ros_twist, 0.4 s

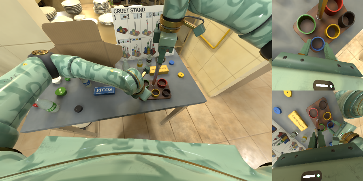R 464 -87 206, 0 0 -100, -99 15 0, 7. L 388 -30 37, 31 -29 -91, -70 -71 -1, 44. Base. Camera 144 3 472, 51 2 -86, 4 -100 0

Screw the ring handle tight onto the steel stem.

right_twist: {linear: {x: 0.000, y: 0.000, z: 0.000}, angular: {x: -0.02, y: 0.01, z: -1.70}}
right_gripper: {position: 0.031}
left_twist: {linear: {x: 0.000, y: 0.000, z: 0.000}, angular: {x: 0.00, y: 0.00, z: 0.00}}
left_gripper: {position: 0.034}
cmd_vel: {linear: {x: 0.000, y: 0.000}, angular: {z: 0.000}}
